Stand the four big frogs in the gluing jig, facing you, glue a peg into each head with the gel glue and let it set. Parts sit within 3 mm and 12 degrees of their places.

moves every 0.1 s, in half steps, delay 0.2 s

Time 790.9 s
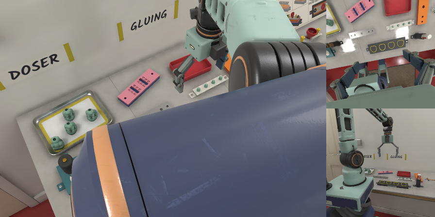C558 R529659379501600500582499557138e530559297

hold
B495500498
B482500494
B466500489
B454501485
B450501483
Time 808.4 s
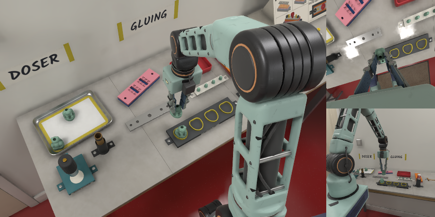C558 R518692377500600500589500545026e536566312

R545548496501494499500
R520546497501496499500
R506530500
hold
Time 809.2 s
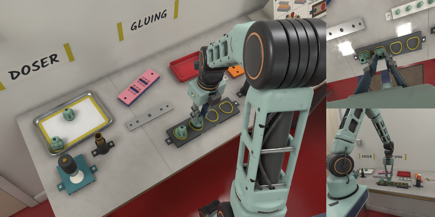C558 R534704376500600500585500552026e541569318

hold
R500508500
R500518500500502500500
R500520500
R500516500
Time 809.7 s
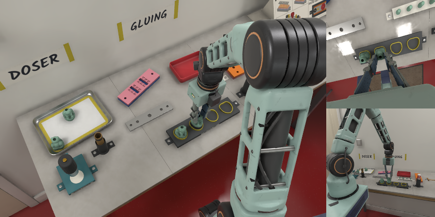C558 R534706376500600500585500552026e541569318

R500510500
R500506500
hold
hold
R500506500500500500514
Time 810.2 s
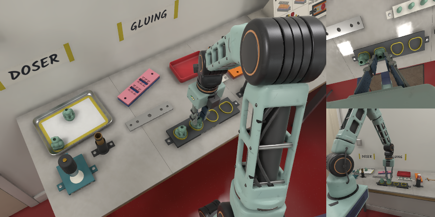C558 R534708376500600500586500552026e540570321

hold
hold
hold
hold
hold
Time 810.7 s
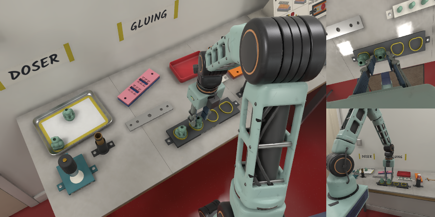C558 R534709376500600500586500552040e540571321

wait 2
R497472500500490500500
R490446499500480500500
R470434494500464500500
R445438492500450500500
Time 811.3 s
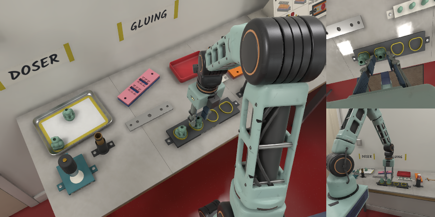C558 R534707376500600500584500554040e541570319

R420452488500442500500
R406464486500436500500
R399476485500436500500
R399482485500438500500
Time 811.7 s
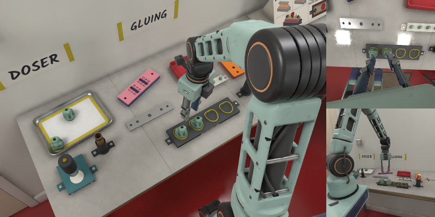C558 R523694374500600500561500579040e539566311

R398488483500436500500
R396494485499436501500
R398498483499436501500
R396498485500438503500
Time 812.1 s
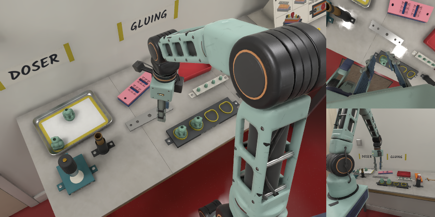C558 R501689371501600500516499599040e535566310

R398500483501438501500
R398500483501436501500
R398500483499436501500
R399500485500436503500
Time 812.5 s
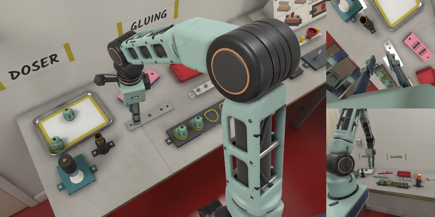C558 R478689368501600500468500595040e528569316

R398504486500438503500
R398504483501438501500
R398506483501436501500
R398508483500436503500
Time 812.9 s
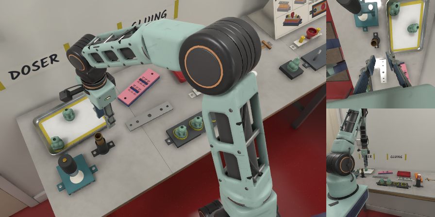C558 R455689365500600500427500568040e519576324

R401516486500438503500
R401522486501438501500
R403532486501438501500
R413542487500440503500
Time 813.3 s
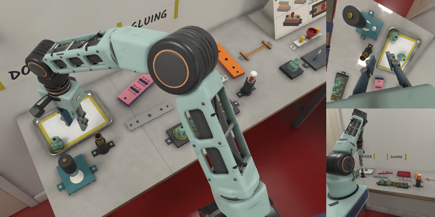C558 R433691361500600500403501526040e507586330

R442550492500450503500
R470548497500464503500
R490530499501480501500
R497512500
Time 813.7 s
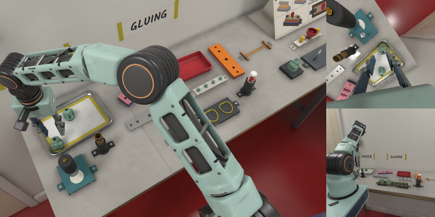C558 R415700359501600499402501482040e493601335

R500502500
hold
hold
hold
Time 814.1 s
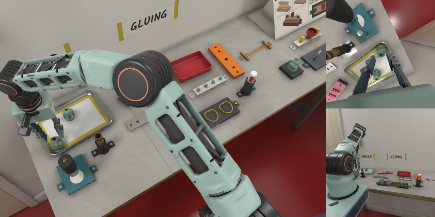C558 R413704358501600500404501474040e492604335

R500514500499504501500
R500526500500508500500
R501530501500508500500e497514509
R499524501e499514510
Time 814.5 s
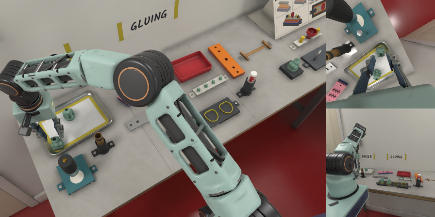C558 R413705359500600500403500475040e492604336

R500514500
hold
R500500500
hold
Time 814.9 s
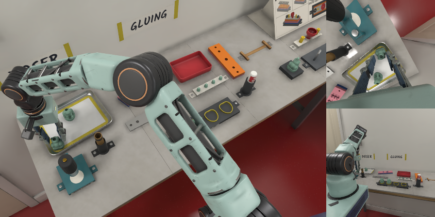C558 R413710359500600500402500478040e491607337

hold
hold
R500498500500500500480
hold
hold
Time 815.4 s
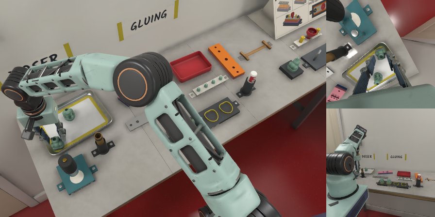C558 R413710359500600500402500478040e491607337

hold
hold
hold
hold
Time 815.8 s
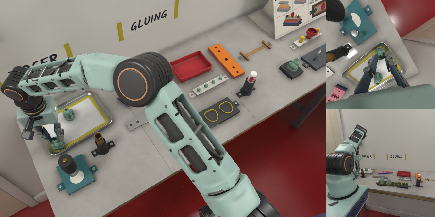C558 R413710359500600500402500478026e491606337

R500500500500500500492
hold
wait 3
R500470500500508500500
R506438500500520500500
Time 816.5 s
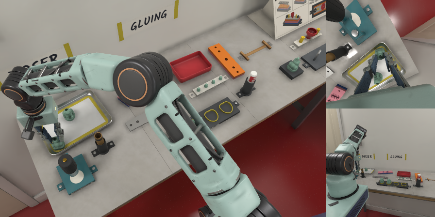C558 R413710359500600500402500478026e491606337

R523416505500536500500
R541412509499548499500
R563422512499552499500
R581434516499554499500
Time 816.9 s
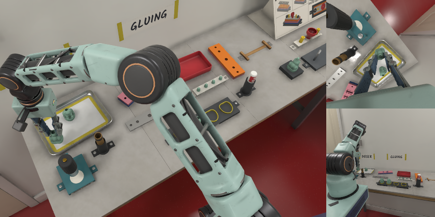C558 R417697360499600500400499498026e495599334

R593452518499552499500
R597466520499552499500
R601476521500554497500
R604482521500554497500
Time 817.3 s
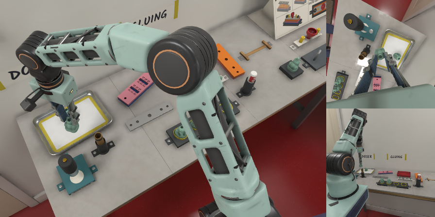C558 R435684363499600500407499537026e508585329

R604490521499552499500
R605496522499552499500
R605498522499552499500
R605498522499554499500
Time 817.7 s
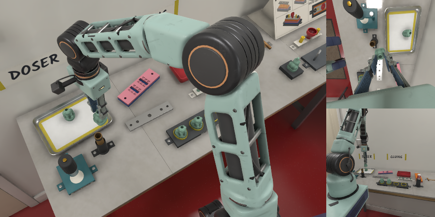C558 R457680367499600500430499571026e522574322

R604500521500552497500
R604500521500552497500
R604500521499552499500
R605500522499554499500
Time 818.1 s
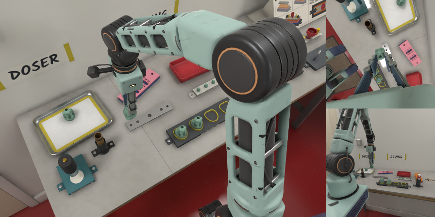C558 R481680371499600500463499593026e531568315

R604500521499552499500
R604502521500552497500
R605506522500554497500
R603508522500552500500
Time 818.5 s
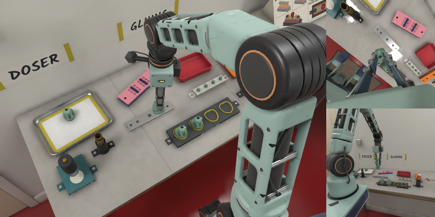C558 R504680376499600500503500600026e537565309

R604514521500552500500
R604522521499552499500
R600534520500552497500
R593544518500552497500
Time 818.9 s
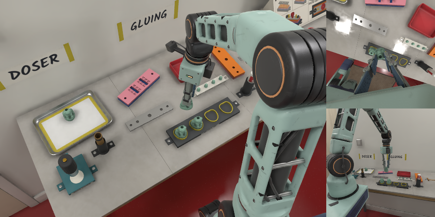C558 R527683380499600500543501590026e542565308

R578560516501552499500
R561572514501550499500
R537570507500542500500
R517556502500528500500
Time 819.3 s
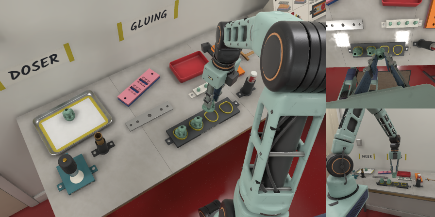C558 R545694384500600500574500567026e546567315

R506532500501514499500
R500510500501504499500
hold
hold
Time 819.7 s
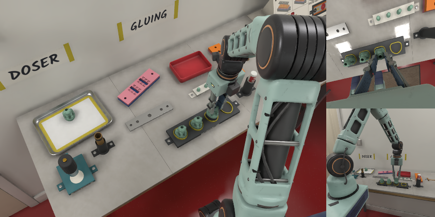C558 R549704384500600500585500552026e547572323

hold
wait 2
R499510501
R499518501
R500520500
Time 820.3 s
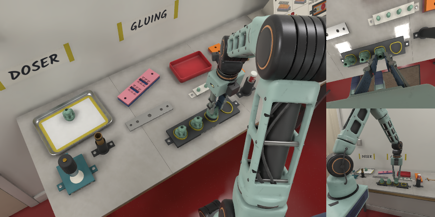C558 R549704384500600500585500552026e547572323

R501518499
R500512500
R500508500
hold
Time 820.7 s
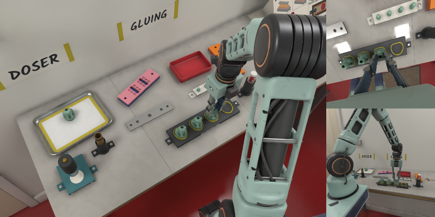C558 R549708384500600500585500552026e547573325

hold
R501508501499500501514
hold
hold
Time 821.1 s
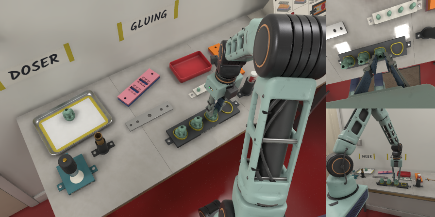C558 R549708384500600501585500552026e547573325

hold
R499500499
hold
hold
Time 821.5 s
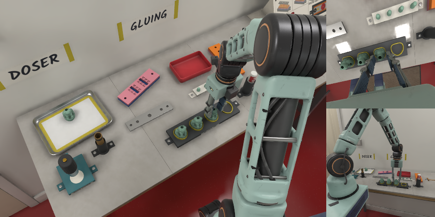C558 R549709385500600500585500552040e547574326

hold
R497478500
R490456499
R463448501
R435456502
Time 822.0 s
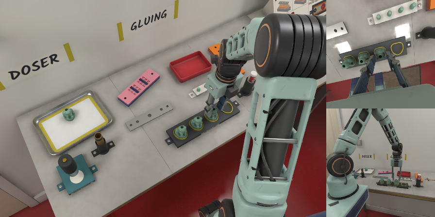C558 R548706385500600500585500552040e547573325

R411468501499502499500
R400478499
R394486499
R394490499
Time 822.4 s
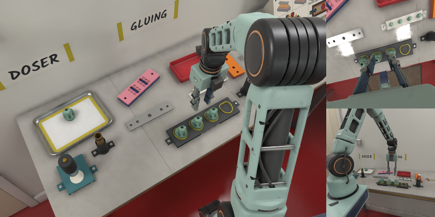C558 R533697385500600500586500551040e542570319

R392494500499502501500
R392496500
R394498502e468514514
R394500499501502501500
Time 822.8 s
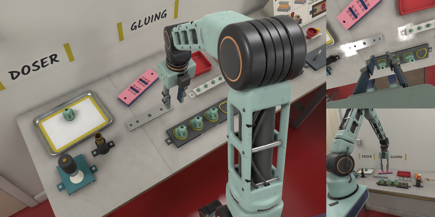C558 R510695385501600500586500551040e533571320

R392500500
R394500499
R395502500
R395502500499502501500
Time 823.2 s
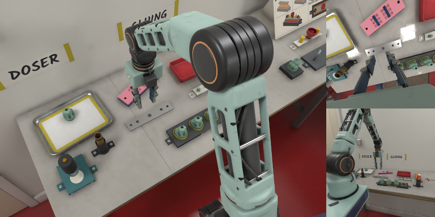C558 R486695385501600500587499550040e524574323

R392500500
R392500500
R392502500
R392506500501502501500
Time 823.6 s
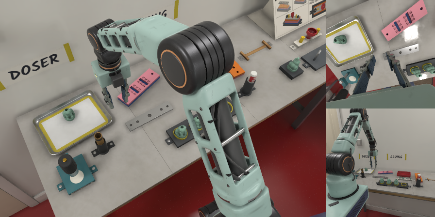C558 R463695386501600500587500549040e513581327

R392508500
R395510500
R395516500
R404524500499502501500
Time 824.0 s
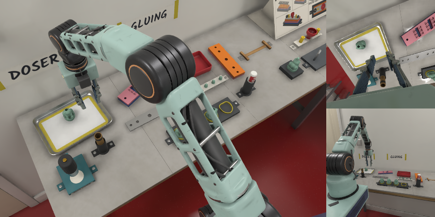C558 R439696386501600500588499548040e499591330

R426532499
R455534501
R479522502
hold
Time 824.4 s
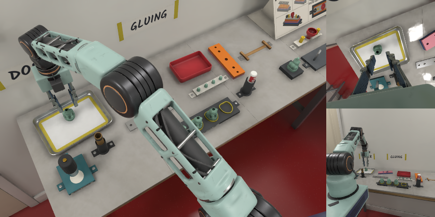C558 R421702386501600499588500547040e486607333

R501502501501500501500
R501500501
hold
hold
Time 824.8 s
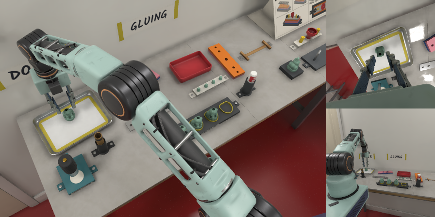C558 R419704386500600500588500547040e484610333

R500514500500498500500
R500530503500496500500
R500532503
R499522501
R500512500
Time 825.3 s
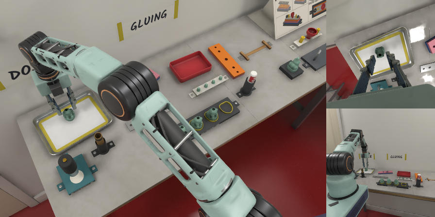C558 R419707386500600500587500549040e484612333

hold
hold
hold
R500500500500500500480
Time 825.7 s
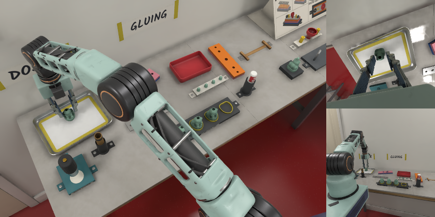C558 R419710386500600500587500549040e483613334

hold
hold
hold
hold
hold
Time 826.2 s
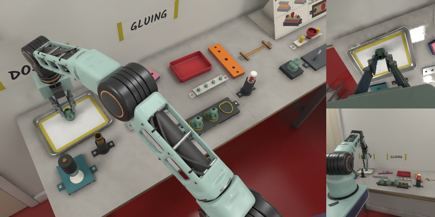C558 R419710386500600500587500549027e484613334

hold
R500500500500500500490
hold
hold
hold
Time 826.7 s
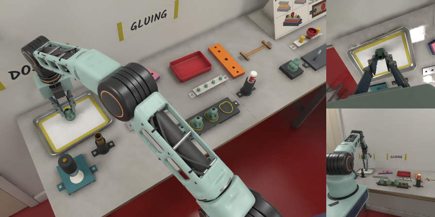C558 R419710386500600500587500549026e484613334

hold
R503470500
R510440501
R531422502
R554424501500498500500
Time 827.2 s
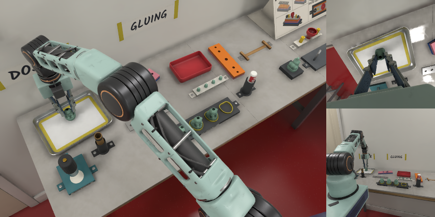C558 R419708387500600500587500549026e484612334

R577438503
R591454506
R598468507
R602476505
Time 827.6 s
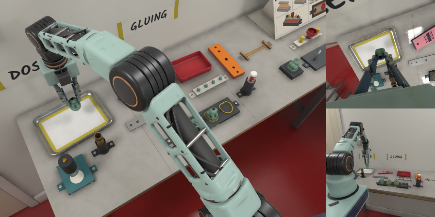C558 R430692387499600501587500550026e493597331

R605484505
R606490507
R606494507
R605498505500498497500
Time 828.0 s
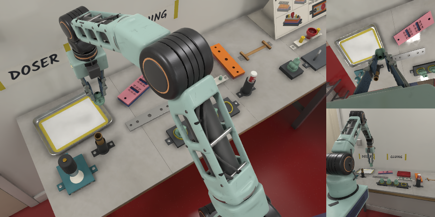C558 R452687388499600500587500550026e507584327

R606500507
R606500507500500500500
R606498507500500500500
R606498507
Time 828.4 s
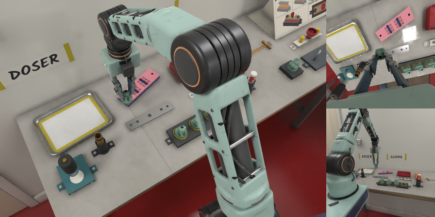C558 R476686389500600500586500550026e519576324

R603500507
R606500507
R606500507
R606500507500498500500
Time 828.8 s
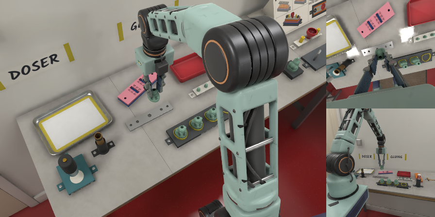C558 R499686390500600500586500550026e529572321

R605502505
R608504505
R606508507500500497500
R603514507
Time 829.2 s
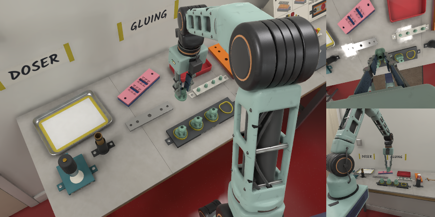C558 R523686391499600500586501551026e537569318

R603522507
R602530505
R594542506501498499500
R575554505e538520530
